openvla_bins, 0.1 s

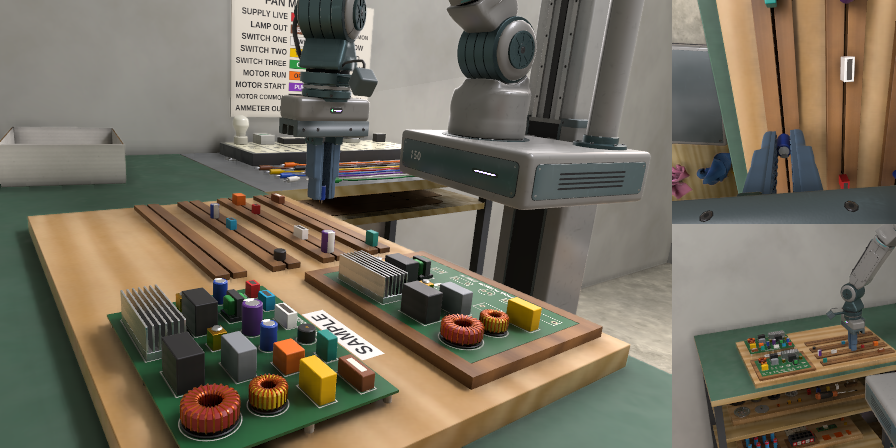R -20 -47 704, -6 96 27, -82 10 -56, 10. Camera 216, 6 -96 -26

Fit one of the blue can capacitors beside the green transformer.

137 131 113 128 128 128 1
